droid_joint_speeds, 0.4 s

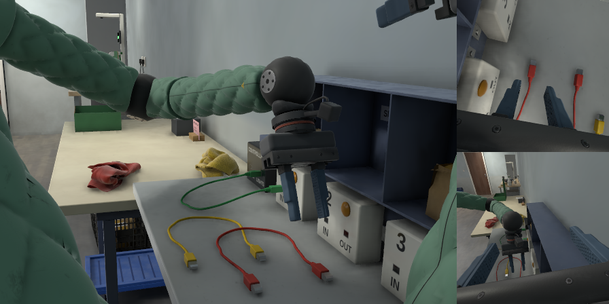R joints 18 29 20 128 -78 84 -38, 603 -312 374, 34 93 -16, 93 -31 20, 110. L joints 63 28 -78 116 -105 74 -17, 597 -119 86, -8 -44 -89, -98 18 0, 37. Torso joints 729. Camera 174 -656 327, 46 86 -22, 89 -46 1

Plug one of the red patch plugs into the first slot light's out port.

[0.00, 0.00, 0.00, 0.00, 0.00, 0.00, 0.00, 0.00, -0.01, -0.01, -0.01, -0.01, -0.02, -0.01, 0.01, 0.67, -0.001]
